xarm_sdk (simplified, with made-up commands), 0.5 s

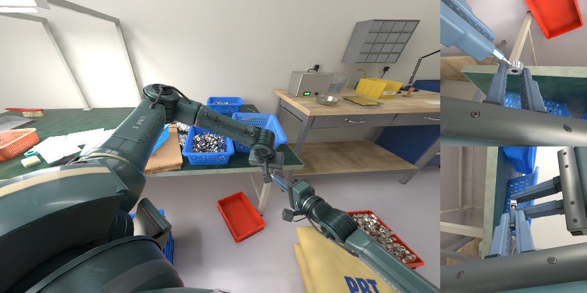R 529 147 88, 45 87 -20, -16 29 94, 7. L 558 201 86, 49 0 -87, -27 95 -16, 19. Camera 97 58 494, 63 55 -55, 65 -76 0
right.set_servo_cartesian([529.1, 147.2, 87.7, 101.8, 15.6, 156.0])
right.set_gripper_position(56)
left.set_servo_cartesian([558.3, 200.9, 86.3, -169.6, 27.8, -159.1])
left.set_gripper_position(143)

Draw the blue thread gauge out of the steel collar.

right.set_servo_cartesian([528.6, 147.1, 88.1, 103.2, -27.5, 146.4])
right.set_gripper_position(172)
left.set_servo_cartesian([558.6, 200.4, 87.1, -169.5, 27.8, -159.0])
left.set_gripper_position(2)
